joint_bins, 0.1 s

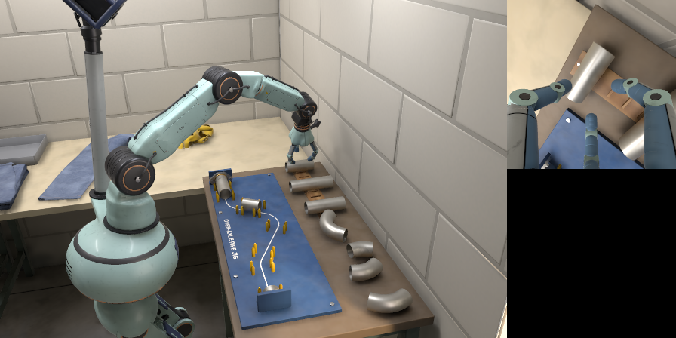R joints -6 46 66 20 53 98, 645 145 75, 12 30 -95, -20 -93 -32, 60, tips 0 -38 147, 33 19 147, -33 19 147. Torso joints 283. Base. Camera -200 -1234 861, 38 80 -46, 90 -44 -4

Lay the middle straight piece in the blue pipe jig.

128 132 122 129 133 133 108 128 128 128 128 128 128 128 128 128 128 128 128 128
